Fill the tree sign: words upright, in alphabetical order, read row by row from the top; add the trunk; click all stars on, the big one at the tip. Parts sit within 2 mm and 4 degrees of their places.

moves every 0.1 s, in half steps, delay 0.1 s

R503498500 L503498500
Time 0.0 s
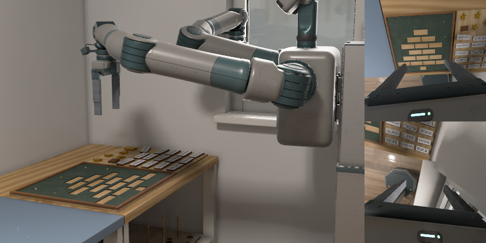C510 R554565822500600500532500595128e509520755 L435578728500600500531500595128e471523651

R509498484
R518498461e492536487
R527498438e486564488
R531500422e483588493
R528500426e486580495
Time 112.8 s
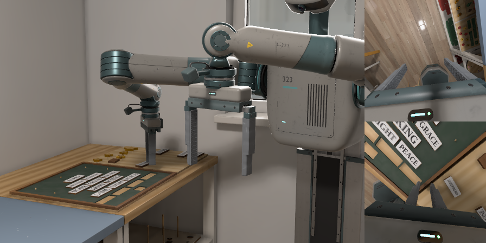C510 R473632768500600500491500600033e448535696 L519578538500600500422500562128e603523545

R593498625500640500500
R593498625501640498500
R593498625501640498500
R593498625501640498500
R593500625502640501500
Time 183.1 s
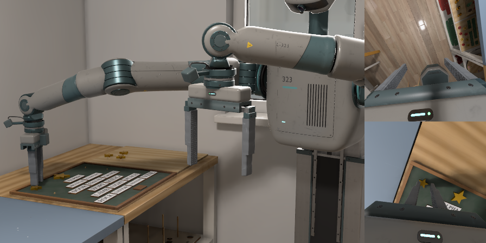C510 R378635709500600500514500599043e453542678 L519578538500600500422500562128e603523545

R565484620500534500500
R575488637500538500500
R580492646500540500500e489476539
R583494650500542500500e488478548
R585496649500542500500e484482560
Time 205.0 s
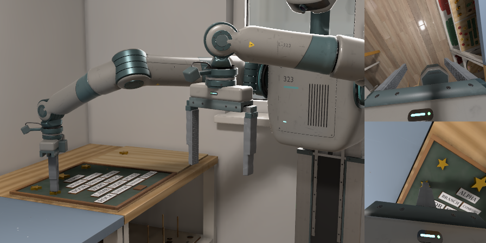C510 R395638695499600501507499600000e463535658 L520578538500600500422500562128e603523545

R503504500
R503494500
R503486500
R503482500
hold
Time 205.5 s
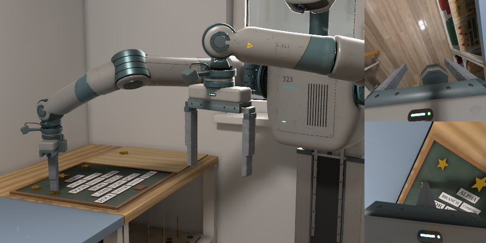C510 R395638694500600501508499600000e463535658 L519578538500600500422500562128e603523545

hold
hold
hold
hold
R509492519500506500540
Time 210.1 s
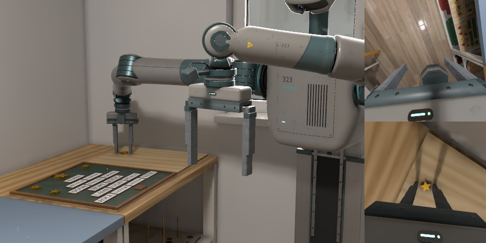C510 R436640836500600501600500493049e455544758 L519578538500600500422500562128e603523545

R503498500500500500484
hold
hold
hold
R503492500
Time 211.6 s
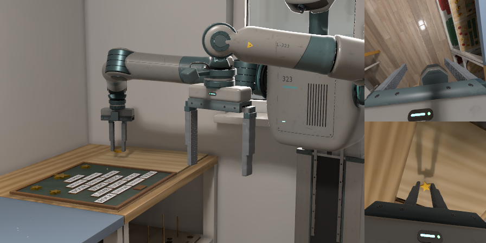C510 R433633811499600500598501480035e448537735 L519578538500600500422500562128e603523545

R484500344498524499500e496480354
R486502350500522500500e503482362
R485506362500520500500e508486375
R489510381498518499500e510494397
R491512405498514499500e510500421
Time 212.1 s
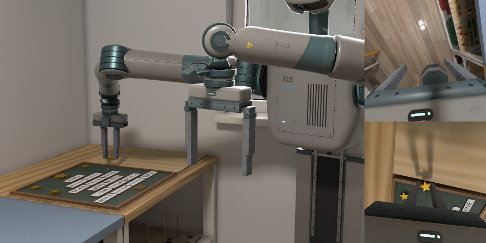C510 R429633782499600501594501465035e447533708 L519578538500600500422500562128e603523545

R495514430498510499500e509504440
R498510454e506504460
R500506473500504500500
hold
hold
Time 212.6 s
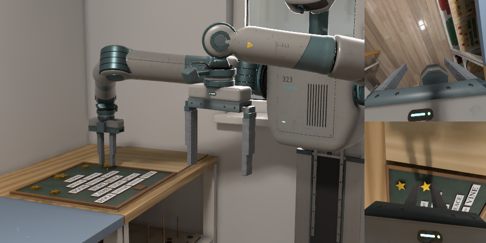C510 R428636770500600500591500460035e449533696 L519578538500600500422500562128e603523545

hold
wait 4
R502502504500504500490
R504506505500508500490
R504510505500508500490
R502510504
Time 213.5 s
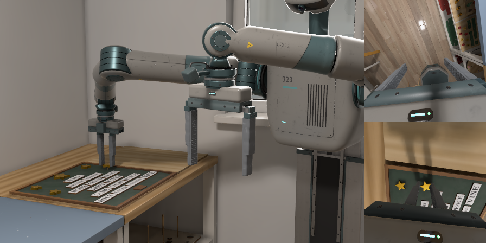C510 R428636770500600500591500458034e449533696 L519578538500600500422500562128e603523545

R502510501
R502508501
R503506500
R503504500
hold
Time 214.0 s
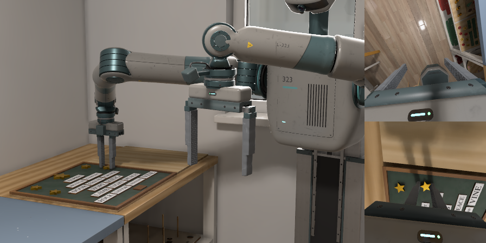C510 R428639771500600500590500456034e448535697 L519578538500600500422500562128e603523545

hold
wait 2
R502500501500500500510
R502500501500500500508
hold
hold
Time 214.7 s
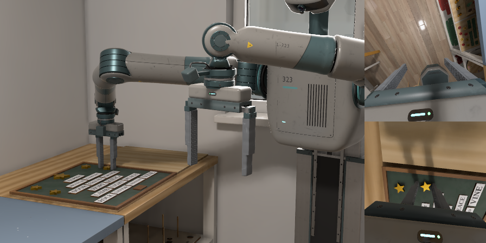C510 R428639771500600500590500456043e448535697 L519578538500600500422500562128e603523545

R503492500
R503486500
R503480500
R503480500
R503484500
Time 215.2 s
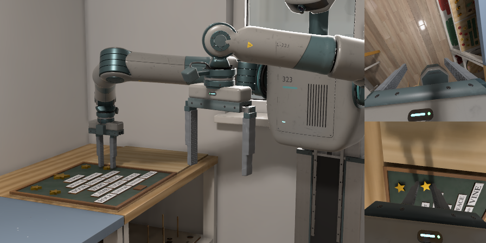C510 R428638771500600500590500456042e448535697 L519578538500600500422500562128e603523545

hold
hold
hold
hold
R502496501500500500460
R502496501500500500460
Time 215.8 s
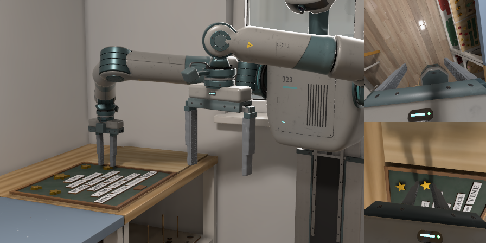C510 R428636771500600500590500456042e448534696 L519578538500600500422500562128e603523545

R502498501500500500479
hold
R504500498
R505504496
R505510493
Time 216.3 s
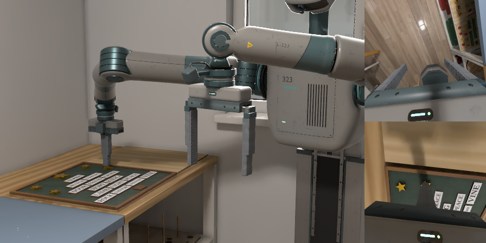C510 R428636771500600500590500456000e448534696 L519578538500600500422500562128e603523545

R503516495
R504522498
R503526500
R503530500
hold
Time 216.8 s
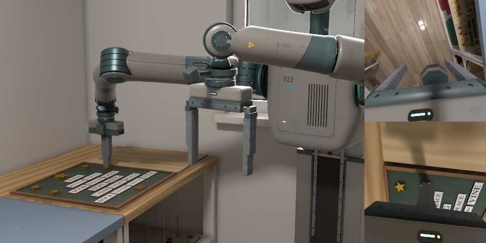C510 R428638770500600501590501456000e448535696 L519578538500600500422500562128e603523545

R503520500
R503504500
R503494500
R503486500
R503482500
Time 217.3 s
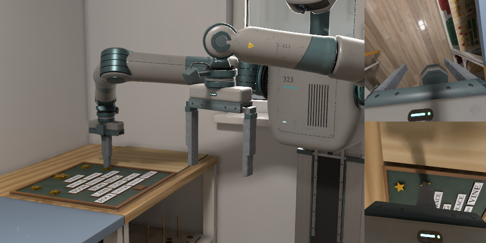C510 R428638770500600500590500456000e448535696 L519578538500600500422500562128e603523545

hold
hold
hold
hold
hold
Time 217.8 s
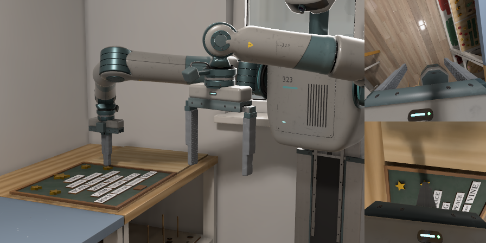C510 R428636770500600500590500456000e449534695 L519578538500600500422500562128e603523545

hold
R503486500500500500540
R502470497500500500540
R500446486500500500540e508466481
R499430470500500500540
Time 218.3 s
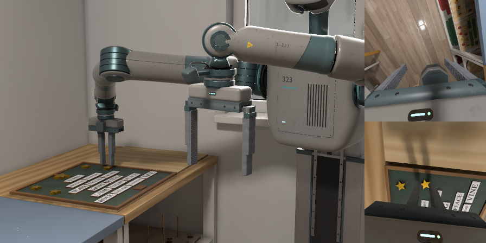C510 R428634770500600500590500456040e449533695 L519578538500600500422500562128e603523545

R495424445500500500540
R491428423500500500540
R488432400500500500535
R486432385
R485422376
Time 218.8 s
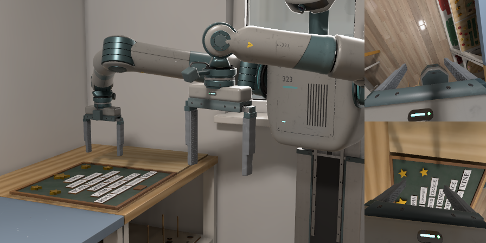C510 R426621759500600500590500456128e453525684 L519578538500600500422500562128e603523545

R486410372e560452395
R484400374
R486398372
R484396374
R484398374
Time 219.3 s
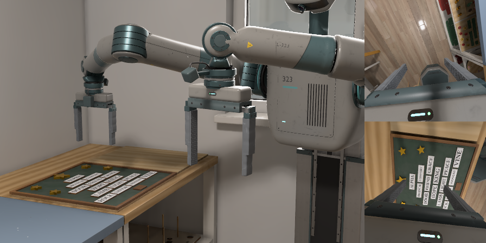C510 R422605735500600501590500456128e464515664 L519578538500600500422500562128e603523545

R486404382e565462433
R488414393
R493428414
R494444432
R496460453
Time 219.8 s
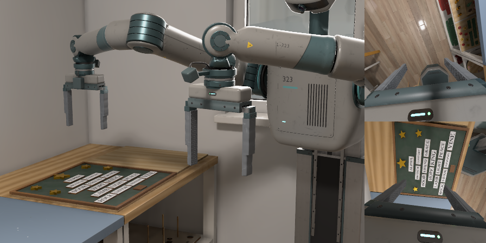C510 R419587712500600501590500456128e476508650 L519578538500600500422500562128e603523545

R498474472
R500486486
hold
hold
hold
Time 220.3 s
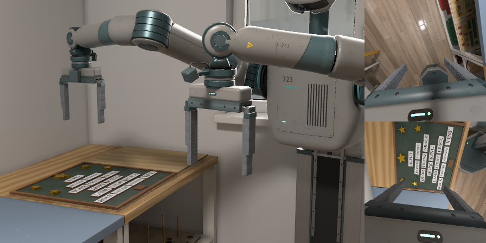C510 R418582706500600500590500456128e480507648 L519578538500600500422500562128e603523545

hold
hold
hold
hold
hold
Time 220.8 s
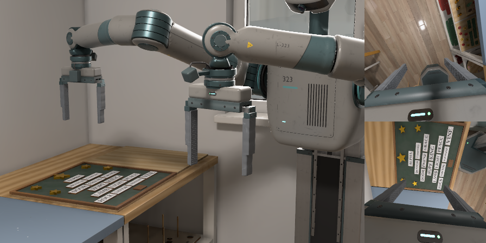C510 R418582706500600500590500456128e480507648 L519578538500600500422500562128e603523545

hold
hold
hold
hold
hold
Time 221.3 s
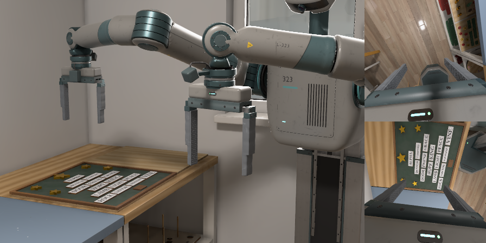C510 R418582706500600500590500456128e480507648 L519578538500600500422500562128e603523545

done
